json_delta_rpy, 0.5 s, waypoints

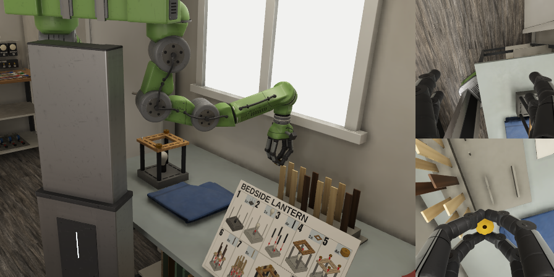R 325 -539 241, -1 -1 -100, -65 76 0, 0, tips 19 -5 146, 18 7 145, -18 5 146, -18 -6 146. L 470 421 341, 0 0 -100, 75 -66 0, 126, tips 18 74 147, 18 -74 147, -18 -74 147, -18 74 147. Base. Camera -1096 -680 826, 90 27 -34, 29 -95 4

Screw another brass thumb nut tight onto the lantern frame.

{"right": {"position": {"x": 102.1, "y": 110.7, "z": 1.2}, "rotation": {"roll": 0.2, "pitch": -0.4, "yaw": 45.7}, "thumb": {"thumb_x": 0.1, "thumb_y": 6.0, "thumb_z": -2.8}, "index": {"index_x": 0.0, "index_y": -9.5, "index_z": -4.0}, "middle": {"middle_x": 0.0, "middle_y": -11.6, "middle_z": -5.2}, "ring": {"ring_x": 0.0, "ring_y": 11.4, "ring_z": -5.4}}, "left": {"position": {"x": -0.3, "y": -0.1, "z": 0.1}}}
